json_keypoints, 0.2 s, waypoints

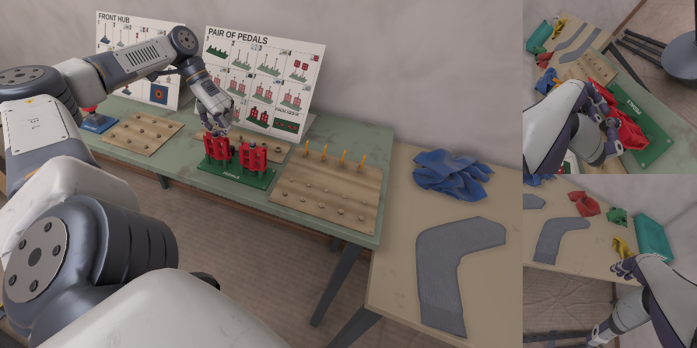R 425 -440 254, 0 0 -100, 100 0 0, 96, tips 15 -12 123, 21 106 124, 4 106 125, -13 107 122, -28 104 102. L 396 558 113, -1 0 -100, -17 99 0, 11, tips 18 -29 106, 18 -66 108, 6 -43 74, -10 -40 66, -21 -39 60. Base. Head 47 46. Camera 105 60 535, 47 51 -72, 74 -68 0
{"right": {"points": [425.4, -440.3, 374.3, 367.4, -440.2, 254.3, 483.4, -440.2, 254.3], "thumb": [15.0, -12.0, 123.1], "index": [21.1, 105.6, 124.2], "middle": [4.0, 106.3, 125.3], "ring": [-12.5, 106.7, 121.6], "little": [-28.1, 104.4, 102.2]}, "left": {"points": [397.2, 557.6, 233.3, 393.7, 573.2, 113.4, 398.9, 542.7, 113.3], "thumb": [17.7, -28.7, 106.4], "index": [17.8, -65.7, 107.9], "middle": [6.0, -43.5, 73.8], "ring": [-9.8, -40.3, 65.8], "little": [-21.2, -39.3, 59.7]}, "base": [0.0, 0.0, 0.000], "head": [0.828, 0.800]}

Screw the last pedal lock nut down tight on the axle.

{"right": {"points": [425.3, -440.5, 374.1, 367.3, -440.5, 254.1, 483.3, -440.5, 254.1], "thumb": [14.9, -12.0, 123.1]}, "left": {"points": [396.0, 557.5, 233.9, 387.1, 569.9, 113.9, 405.6, 545.0, 114.0], "thumb": [17.7, -28.2, 106.4], "index": [18.2, -65.8, 108.4], "middle": [5.8, -43.5, 74.0], "ring": [-9.9, -40.2, 65.9], "little": [-21.3, -39.3, 59.4]}, "base": [0.0, 0.1, 0.000]}
